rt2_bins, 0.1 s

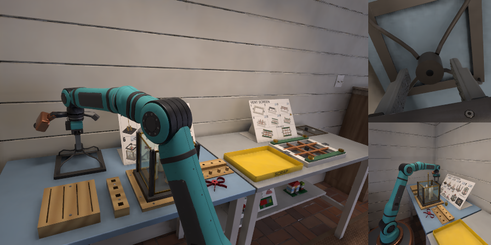R 871 137 108, 0 0 -100, -97 26 0, 56. Base. Camera -124 402 555, 69 -65 -31, -66 -74 7

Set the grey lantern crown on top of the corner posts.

0 128 128 128 128 128 128 126 128 128 128
